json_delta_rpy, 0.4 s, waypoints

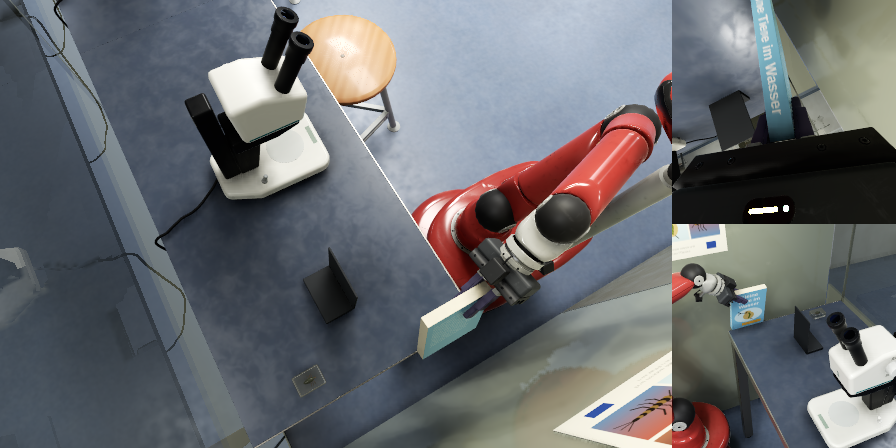R 384 165 162, 72 18 -67, 0 97 26, 22. Camera 648 155 952, -16 -29 -95, -88 48 0

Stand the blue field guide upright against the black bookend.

{"arm": {"position": {"x": 0.1, "y": -12.0, "z": 17.6}, "rotation": {"roll": 0.2, "pitch": 0.0, "yaw": 0.1}, "grip": 0.00}}
